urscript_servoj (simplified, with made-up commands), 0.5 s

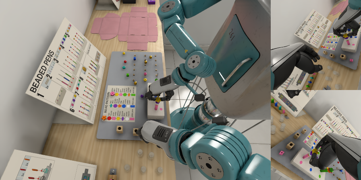R joints 67 -4 -94 103 26 -105 102, 363 96 130, 0 0 -100, 100 -2 0, 6, tips 17 31 107, 18 61 109, 6 43 70. L joints 95 84 -102 133 66 -47 27, 392 280 212, 0 0 -100, -86 50 0, 20, tips 15 -29 125, 24 -64 125, 7 -65 126. Torso joints 359. Base. Camera 438 398 660, 2 -55 -84, -100 -3 -1
right: servoj([1.1672, -0.0711, -1.6398, 1.7959, 0.4509, -1.8252, 1.7743])
right: rq_move(238)
right: set_thumb([0.017, 0.031, 0.107])
right: set_index([0.018, 0.061, 0.109])
right: set_middle([0.006, 0.043, 0.070])
left: servoj([1.6514, 1.4692, -1.7740, 2.3268, 1.1443, -0.8165, 0.4708])
left: rq_move(201)
left: set_thumb([0.015, -0.029, 0.125])
left: set_index([0.024, -0.064, 0.125])
left: set_middle([0.007, -0.065, 0.126])
set_torso([0.359])
set_base([0.000, 0.000, 0.0000])

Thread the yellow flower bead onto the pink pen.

right: servoj([1.1527, -0.0679, -1.6544, 1.7830, 0.4333, -1.8051, 1.7773])
right: rq_move(228)
right: set_thumb([0.017, 0.027, 0.107])
right: set_index([0.018, 0.063, 0.109])
right: set_middle([0.006, 0.043, 0.071])
left: set_index([0.024, -0.065, 0.125])
